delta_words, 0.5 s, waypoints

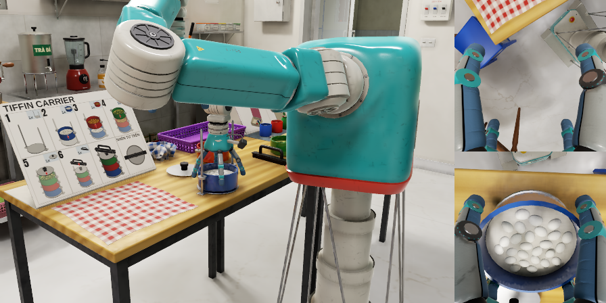R -24 423 1181, 1 100 0, -99 1 -13, 126, tips 0 -73 123, 73 0 124, 0 74 123, -73 0 123. L -110 145 839, 0 100 1, 40 -1 92, 126, tips 0 73 123, 73 0 123, 0 -73 123, -73 0 123. Base. Camera 469, 0 29 96, 100 0 0

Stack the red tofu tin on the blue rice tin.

R up 199 away 1t500499500i500500500m500499501r500500500 L right 0 B500500500
